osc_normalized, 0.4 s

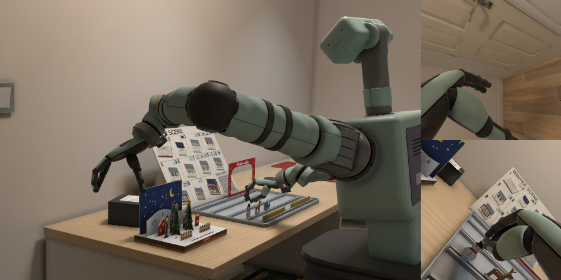R 516 -278 68, 42 0 -91, 91 -1 42, 6, tips 17 46 99, 17 64 105, 3 65 105. L 478 431 233, -23 29 -93, -73 -68 -3, 81, tips 13 10 103, 18 -89 104, 3 -90 105. Base. Camera -348 1404 508, 52 -84 -13, -85 -53 4

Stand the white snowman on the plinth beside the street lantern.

[-0.002, -0.001, -0.143, 0.000, 0.000, 0.000, 0.84, 0.000, 0.000, 0.000, 0.000, 0.000, 0.000, 0.000, 0.000, 0.000, 0.000, 0.000, 0.000, 0.000, 0.000, 0.000, -1.00, 0.000, 0.000, 0.000, 0.000, 0.000, 0.000, 0.000, 0.000, 0.000, 0.000, 0.000, 0.000]
